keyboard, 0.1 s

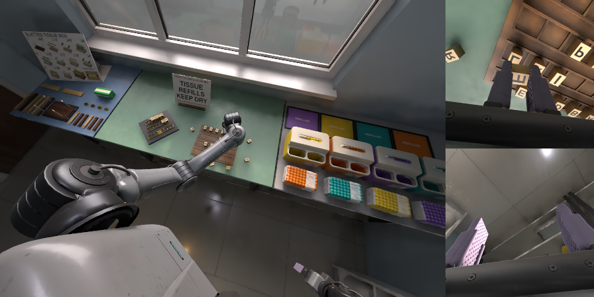R 346 765 -236, 0 100 0, -71 0 71, 94. L 53 779 405, 4 100 5, -100 4 2, 23. Base. Head 45 66. Camera 1652, 0 91 41, 100 0 0

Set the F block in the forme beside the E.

L> a26 w12 i1 e3 x23
